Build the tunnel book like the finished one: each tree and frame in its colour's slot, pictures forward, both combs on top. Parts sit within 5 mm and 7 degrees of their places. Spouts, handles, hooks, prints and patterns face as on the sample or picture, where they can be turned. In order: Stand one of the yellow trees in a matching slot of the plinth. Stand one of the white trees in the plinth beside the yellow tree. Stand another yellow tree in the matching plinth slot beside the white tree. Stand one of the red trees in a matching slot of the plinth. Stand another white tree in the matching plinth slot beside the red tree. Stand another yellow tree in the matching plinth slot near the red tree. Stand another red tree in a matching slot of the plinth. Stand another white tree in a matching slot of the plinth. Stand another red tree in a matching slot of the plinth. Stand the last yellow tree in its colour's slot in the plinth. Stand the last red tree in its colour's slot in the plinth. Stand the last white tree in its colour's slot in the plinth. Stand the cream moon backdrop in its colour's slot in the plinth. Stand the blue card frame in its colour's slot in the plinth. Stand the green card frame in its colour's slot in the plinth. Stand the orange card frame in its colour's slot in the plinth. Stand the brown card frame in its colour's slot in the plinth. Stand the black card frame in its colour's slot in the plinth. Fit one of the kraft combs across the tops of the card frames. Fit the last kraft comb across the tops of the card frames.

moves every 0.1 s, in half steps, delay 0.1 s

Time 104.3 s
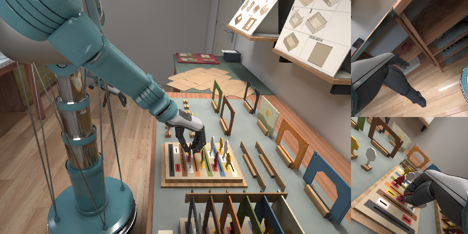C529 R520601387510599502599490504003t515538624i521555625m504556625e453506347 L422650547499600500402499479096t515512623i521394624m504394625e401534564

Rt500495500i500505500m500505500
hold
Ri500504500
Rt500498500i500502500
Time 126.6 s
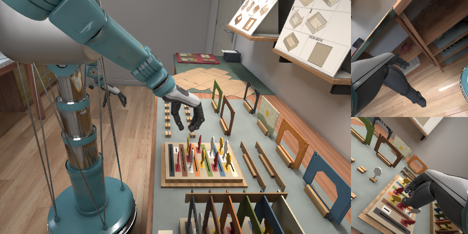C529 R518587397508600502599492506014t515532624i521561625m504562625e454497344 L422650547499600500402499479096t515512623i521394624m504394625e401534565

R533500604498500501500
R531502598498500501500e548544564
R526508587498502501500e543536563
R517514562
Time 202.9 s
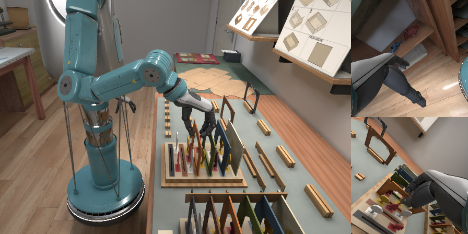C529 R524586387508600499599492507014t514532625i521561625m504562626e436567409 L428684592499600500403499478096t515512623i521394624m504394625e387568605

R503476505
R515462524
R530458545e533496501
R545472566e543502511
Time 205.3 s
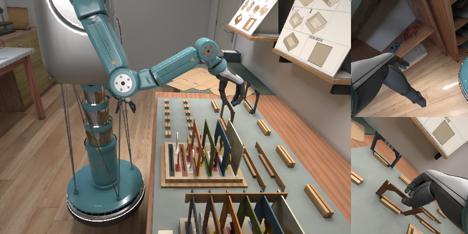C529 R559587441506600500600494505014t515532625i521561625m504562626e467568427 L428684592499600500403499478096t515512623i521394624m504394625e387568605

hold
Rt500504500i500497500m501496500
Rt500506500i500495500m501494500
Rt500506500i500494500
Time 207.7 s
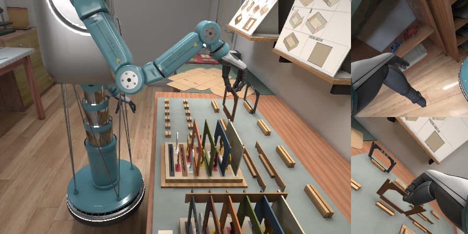C529 R559571441506600500600494506000t515539624i521554626m504555625e472565427 L428684592499600500403499478096t515512623i521394624m504394625e387568605

R477404472
R457430447
R439460425
R430484415
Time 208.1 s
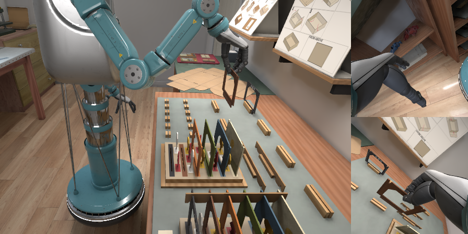C529 R552554433506600500600494505000t515539624i521554626m504555625e478559422 L428684592499600500403499478096t515512623i521394624m504394625e387568605

R427496412497500500500e432502433
R427502412e415492418
R429502411e411486423
R430500412497500500500e416490444
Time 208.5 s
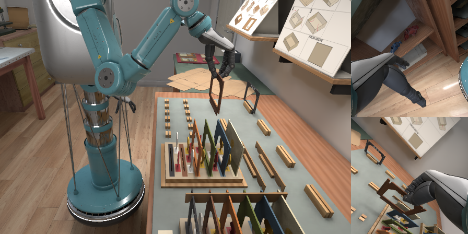C529 R537553414507600499600493506000t515539624i521554626m504555625e464559408 L428684592499600500403499478096t515512623i521394624m504394625e387568605

R428500413
R430508415
R434524417498500501500e426506489
R448554434e422514501
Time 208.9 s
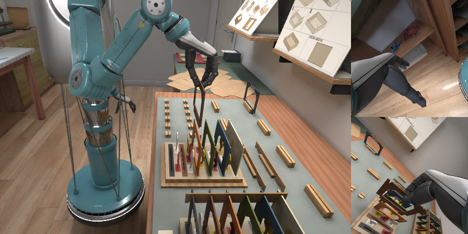C529 R522554395508600498600492506000t515539624i521554626m504555625e448559401 L428684592499600500403499478096t515512623i521394624m504394625e387568605

R464584457
R483598480
R495594493
R500572500
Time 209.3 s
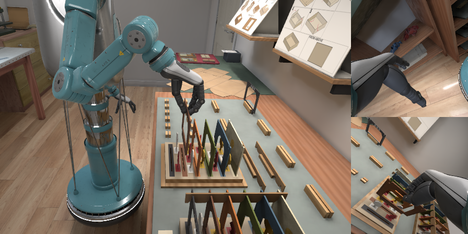C529 R515571387507600498600493506000t515539624i521554626m504555625e434564405 L428684592499600500403499478096t515512623i521394624m504394625e387568605

R500546500
R500520500
hold
hold
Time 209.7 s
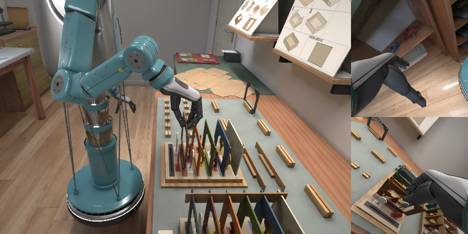C529 R515580387507600497600493506000t515539624i521554626m504555625e430567409 L428684592499600500403499478096t515512623i521394624m504394625e387568605

hold
R503500500
R503502500499500498500
hold
R500502500
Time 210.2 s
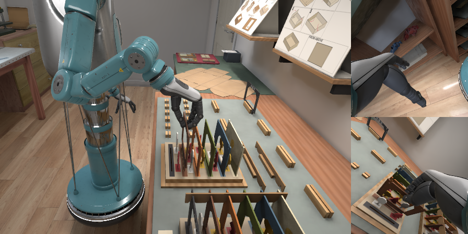C529 R516580387508600497600492506000t515539624i521554626m504555625e430567409 L428684592499600500403499478096t515512623i521394624m504394625e387568605

R500504500
R500508500
R500508500
R500506500
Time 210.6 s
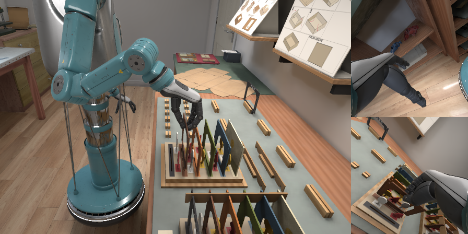C529 R516581387508600497600492506000t515539624i521554626m504555625e430567410 L428684592499600500403499478096t515512623i521394624m504394625e387568605

R500506500
R500508500
R500506503
R499504506
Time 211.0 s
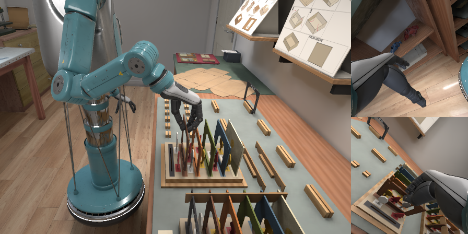C529 R516582387508600497600492506000t515539624i521554626m504555625e430568410 L428684592499600500403499478096t515512623i521394624m504394625e387568605

R499502506
R500502503
R500504497503500500500
R501506492507500500500
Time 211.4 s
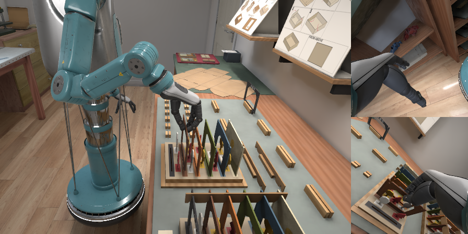C529 R515583388508600497600492506000t515539624i521554626m504555625e429568411 L428684592499600500403499478096t515512623i521394624m504394625e387568605

hold
R500502497503500500500
hold
hold
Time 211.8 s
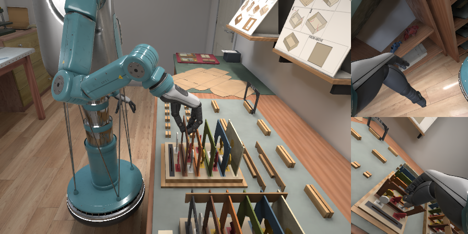C529 R516584387508600500600492506000t515539624i521554626m504555625e430568410 L428684592499600500403499478096t515512623i521394624m504394625e387568605

R499506498
R499512498502500499500
R498514497504500499500
R498512497t501502499m500499500
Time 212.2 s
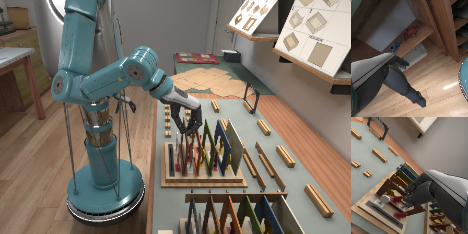C529 R515585387508600501600492506000t515539624i521554626m504555625e430568411 L428684592499600500403499478096t515512623i521394624m504394625e387568605

R499508498t500501500i500499500m500499500
Rt500499500i500501500m500501500
Rt500499500i500502500m500502500
Rt500498500i500503500m500503500
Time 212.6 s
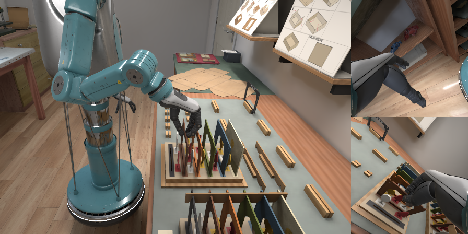C529 R515587387508600502600492505001t515538625i521555626m504555625e429568411 L428684592499600500403499478096t515512623i521394624m504394625e387568605

Rt500497500i500503500m500503500
Rt500494500i500506500m500506500
Rm500504500
Rm500503500
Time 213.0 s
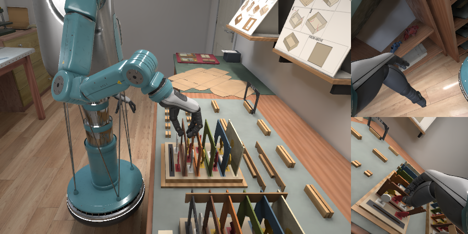C529 R515587387508600502600492506010t515534624i521559626m504560625e429568411 L428684592499600500403499478096t515512623i521394624m504394625e387568605

hold
R500498500
R500486500
R504470502
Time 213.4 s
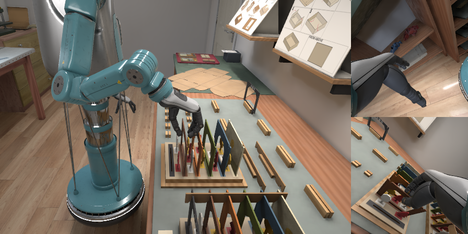C529 R515586387508600502600492505014t515532624i521562626m504561625e429568411 L428684592499600500403499478096t515512623i521394624m504394625e387568605

R517452520
R533446540
R551464564
R565486581
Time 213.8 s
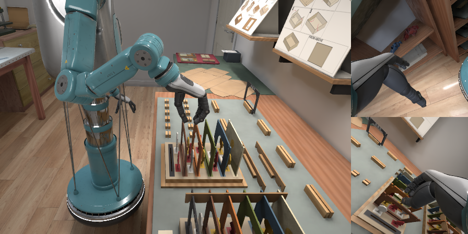C529 R520577392508600502600492505014t515532624i521562626m504561625e433567408 L428684592499600500403499478096t515512623i521394624m504394625e387568605

R573498588e561510520
R574500590e565508525
R572500591500500500500e566504527
R572500591e566502531
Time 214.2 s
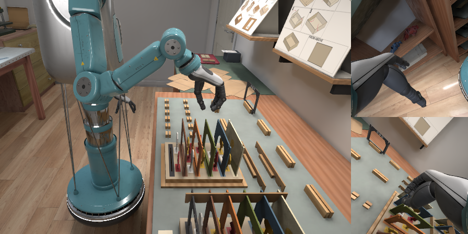C529 R535576411507600502600492505014t515532624i521562626m504561625e446568412 L428684592499600500403499478096t515512623i521394624m504394625e387568605

R572500591e568500537
R571500589e569498542
R571500589500500500500e570494546
R571500589e570490553
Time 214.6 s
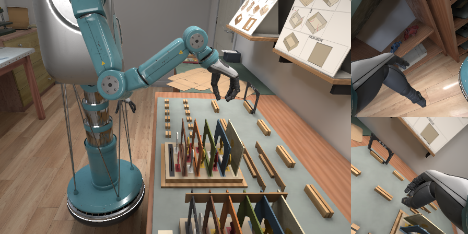C529 R551576431507600502600493505014t515532624i521562626m504561625e461567419 L428684592499600500403499478096t515512623i521394624m504394625e387568605

R573498588
R571500589
R572500591500500500500
R572500591
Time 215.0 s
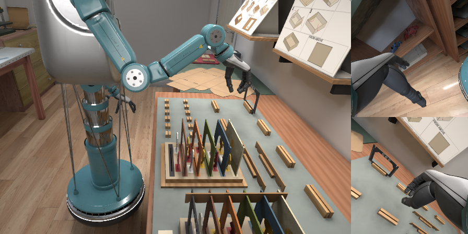C529 R566576450506600501600494505014t515532624i521562626m504561625e475564431 L428684592499600500403499478096t515512623i521394624m504394625e387568605

R571500589
R571500589
R571500589
R571502589500500500500e556436554
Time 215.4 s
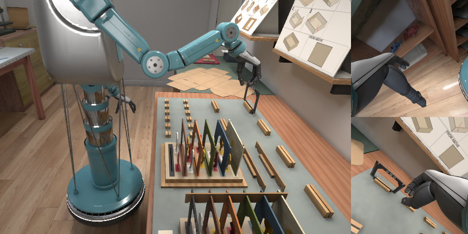C529 R581576469506600501600494505014t515532624i521562626m504561625e488557445 L428684592499600500403499478096t515512623i521394624m504394625e387568605

R568508584e555426542
R560514570e545426546
R538524547
R518528522
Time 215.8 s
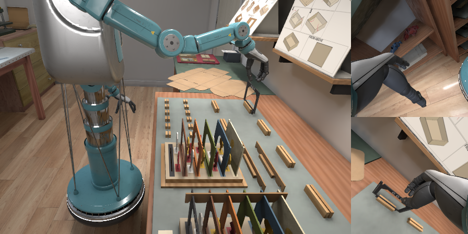C529 R595578486506600500600494505014t515532624i521562626m504561625e500542457 L428684592499600500403499478096t515512623i521394624m504394625e387568605

R503520505
R500508500
R500502500500500500500
hold
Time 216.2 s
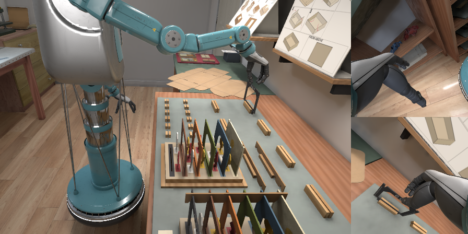C529 R596581487506600501600494505014t515532624i521562626m504561625e501539460 L428684592499600500403499478096t515512623i521394624m504394625e387568605

hold
R501514502
R500526503
R500532503
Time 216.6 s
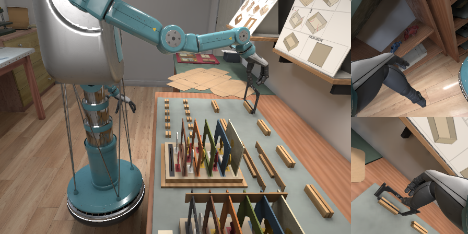C529 R596583487506600501600494505014t515532624i521562626m504561625e501539460 L428684592499600500403499478096t515512623i521394624m504394625e387568605

R500530500
R502518499
R500506500
R500500500
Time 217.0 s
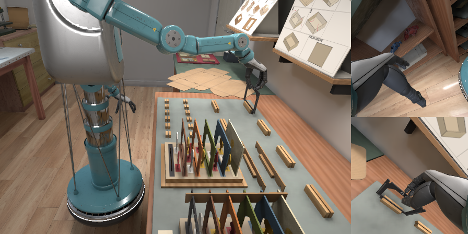C529 R596588488506600501600494505014t515532624i521562626m504561625e501539461 L428684592499600500403499478096t515512623i521394624m504394625e387568605

Rt500503500i500496500m500497500
Rt500505500i500494500m500495500
Rt500505500i500494500m500495500
Rt500505500i500493500m500495500
Rt500505500i500493500m500495500
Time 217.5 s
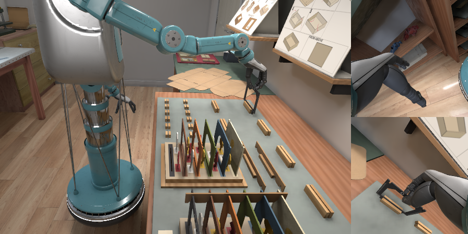C529 R596588488506600501600494505006t515536624i521557626m504557625e501539461 L428684592499600500403499478096t515512623i521394624m504394625e387568605

Rt500505500m500495500
Rt500501500i500497499m500499500
R500494500t500504498i499496498m500500499
R500486500
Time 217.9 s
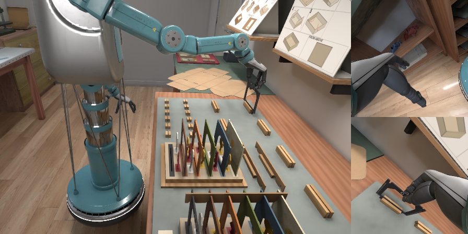C529 R596588488506600501600494505000t515538625i521553626m504553626e501539461 L428684592499600500403499478096t515512623i521394624m504394625e387568605

R500476500i500497499
R500468500t500503499
R500470500
R500480500
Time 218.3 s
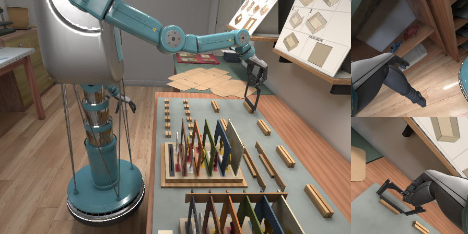C529 R596583488506600501600494505000t515538624i521553626m504554625e501539461 L428684592499600500403499478096t515512623i521394624m504394625e387568605

R500490500
hold
hold
hold
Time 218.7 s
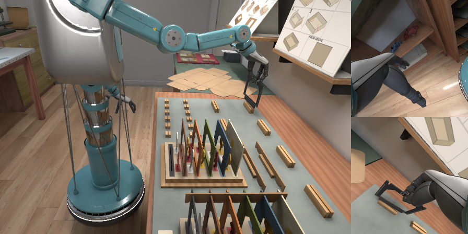C529 R596580488506600501600494505000t515538624i522552626m504554625e501538460 L428684592499600500403499478096t515512623i521394624m504394625e387568605

R500488500
R500470500
R500442500
R499420498
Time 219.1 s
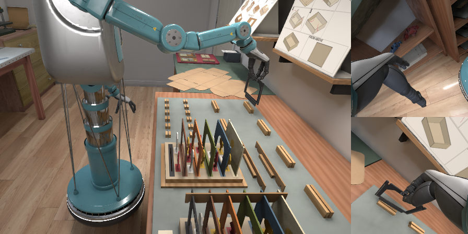C529 R596576488506600501600494505000t515538624i522552626m504554625e501538460 L428684592499600500403499478096t515512623i521394624m504394625e387568605

R491406491
R479404478
R460426455
R441456434497502500500
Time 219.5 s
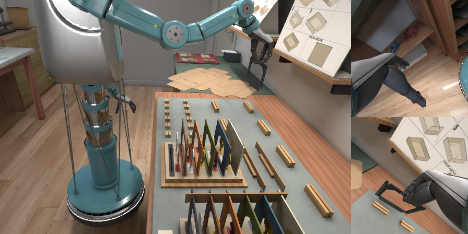C529 R593556484506600501600494505000t515538624i522552626m504554625e503535458 L428684592499600500403499478096t515512623i521394624m504394625e387568605

R431482421
R428496419
R426502417498502501500e459546426
R425502416e457540425
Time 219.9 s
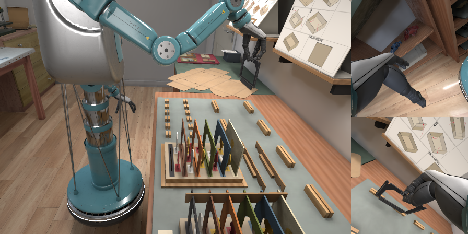C529 R579552468507600500600493504000t515538624i522552626m504554625e497545445 L428684592499600500403499478096t515512623i521394624m504394625e387568605

R425502416
R426504417500502503500t501503499i499498499m500498499
R426504417498504501500
R426502417
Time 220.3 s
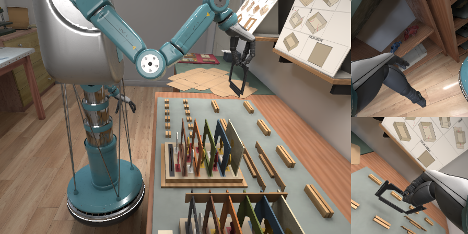C529 R563552450507600499600493503000t515538624i521552626m504554625e488553429 L428684592499600500403499478096t515512623i521394624m504394625e387568605

R426502417
R428502416500502500500
R427502415
R425502416498502501500
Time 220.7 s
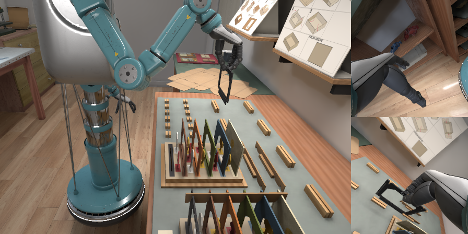C529 R547552433509600498600491501000t515538624i521553626m504554625e475558417 L428684592499600500403499478096t515512623i521394624m504394625e387568605

R426502417e424500441
R426502417498504501500e414490434
R426500417e414490446
R428500419e421500468
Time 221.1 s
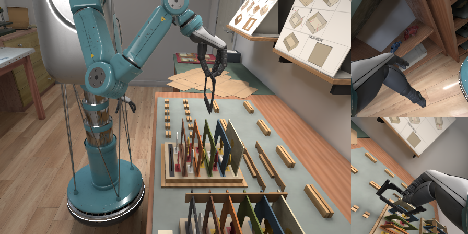C529 R532552415509600497600491499000t515538624i521553626m504554625e458559405 L428684592499600500403499478096t515512623i521394624m504394625e387568605

R429502418498502501500e421498475
R429504418e425500485
R429512421498502501500
R432528426
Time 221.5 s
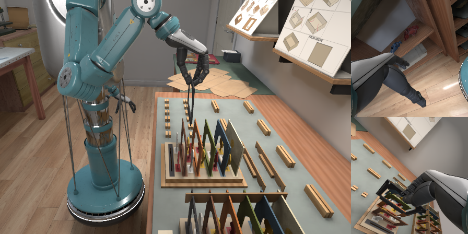C529 R516553397509600497600491499000t515538624i521553626m504554625e441558399 L428684592499600500403499478096t515512623i521394624m504394625e387568605

R451558444498502501500
R470584465
R486596483
R495590493
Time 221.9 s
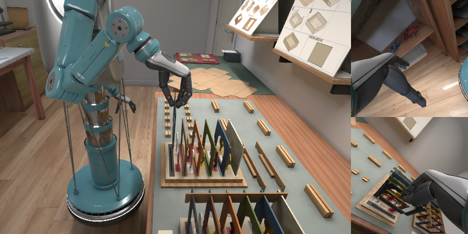C529 R507567387508600496600491498000t515538624i521553626m504554625e428564406 L428684592499600500403499478096t515512623i521394624m504394625e387568605

R500568500
R501542502
R500520500
hold
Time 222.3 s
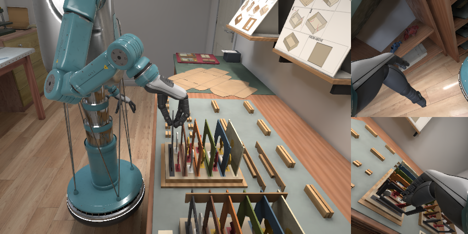C529 R507579387508600496600492498000t515538624i521553626m504554625e423568413 L428684592499600500403499478096t515512623i521394624m504394625e387568605

hold
hold
R501498502501494502500
R501498502501490502500
R502500499501492502500
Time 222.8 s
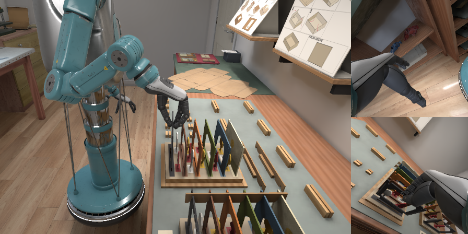C529 R507579387508600496600492499000t515538624i521553626m504554625e423568412 L428684592499600500403499478096t515512623i521394624m504394625e387568605

hold
hold
hold
R500502500
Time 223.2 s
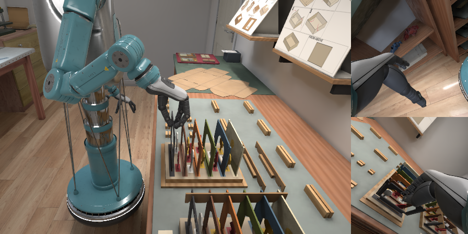C529 R507579387507600497600493503000t515538624i521553626m504554625e423568411 L428684592499600500403499478096t515512623i521394624m504394625e387568605

R500504500498500501500
R500508500
R500508500
R498508501
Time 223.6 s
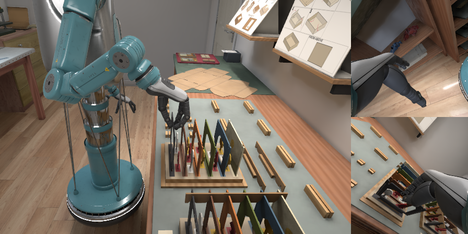C529 R507581387507600496600493503000t515538624i521553626m504554625e423568411 L428684592499600500403499478096t515512623i521394624m504394625e387568605

R500506500
R500506500
R500506500
R500506503
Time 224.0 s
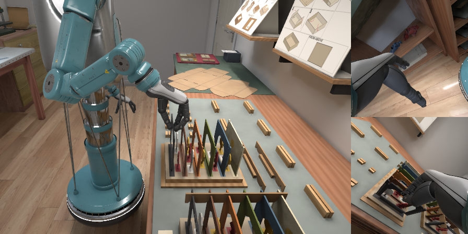C529 R507582387507600496600493503000t515538624i521553626m504554625e423568412 L428684592499600500403499478096t515512623i521394624m504394625e387568605

R499504506
R499502506
R500502503
R500506497504500499500
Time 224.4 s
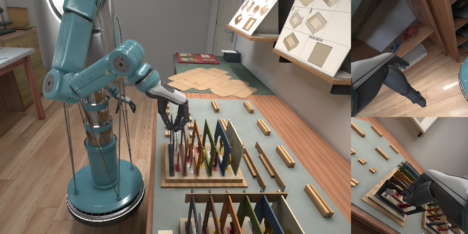C529 R507583388507600496600493503000t515538624i521553626m504554625e422568413 L428684592499600500403499478096t515512623i521394624m504394625e387568605

R500508493507500500500
R501504494
hold
hold
